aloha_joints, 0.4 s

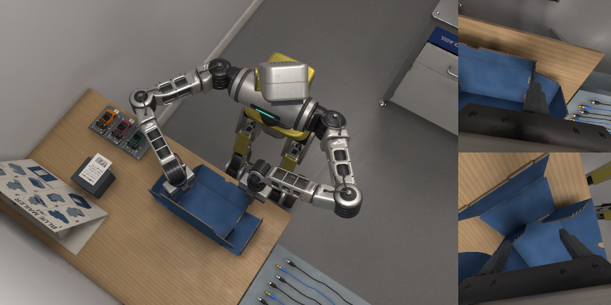R joints 93 40 -91 99 -85 90 -11, 450 -156 89, -3 2 -100, -94 34 4, 92. L joints 108 34 -104 127 -95 77 -92, 370 88 99, 25 -2 -97, 8 100 0, 0. Torso joints 388. Base. Camera 763 269 1615, -32 -21 -92, -50 87 -3
[1.887, 0.599, -1.822, 2.209, -1.661, 1.345, -1.601, 0.00, 1.627, 0.691, -1.595, 1.719, -1.488, 1.577, -0.195, 0.84, 0.388, 0.000, 0.000, 0.000]

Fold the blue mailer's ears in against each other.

[1.825, 0.533, -1.807, 1.904, -1.512, 1.370, -1.865, 0.00, 1.615, 0.685, -1.600, 1.698, -1.479, 1.576, -0.211, 0.84, 0.387, 0.000, 0.000, 0.000]
